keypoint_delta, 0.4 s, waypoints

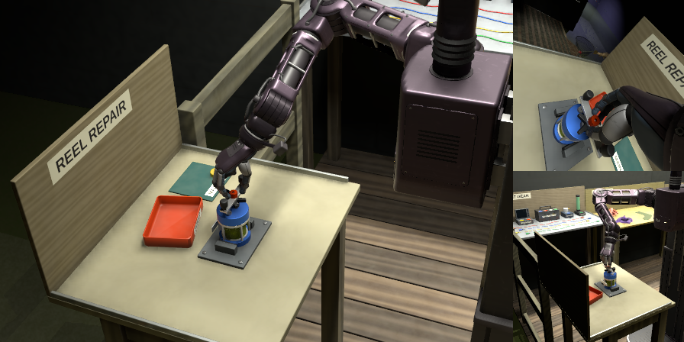R -99 943 1218, 1 100 0, -97 1 -25, 19, tips 13 24 105, 20 56 105, 5 55 106, -8 34 50, -18 33 45. Base. Camera 1075, -3 59 81, 100 6 0

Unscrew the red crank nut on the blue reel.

R498499500497501461504501535t500498500i500501500m500502499r500500503l500500501 B500500500
